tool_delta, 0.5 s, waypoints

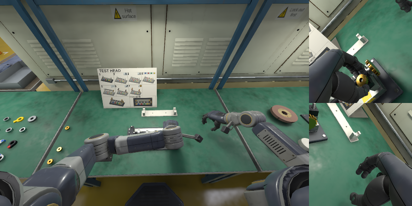R 321 598 343, 0 100 0, -52 0 85, 40, tips 15 20 124, 24 74 125, 7 74 125, -10 40 66, -21 39 60. L 97 588 284, 0 100 0, -15 0 -99, 19, tips 16 -30 124, 24 -64 125, 5 -64 124, -10 -43 56, -22 -42 51. Base. Camera 710, 0 75 66, 100 0 0

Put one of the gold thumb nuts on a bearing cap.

R532510483500500451491t500505499i500497500m500497500r500500500l500500499 L499500495500500499503t500501500i500499500m500499500r500500500l501500500 B500500500
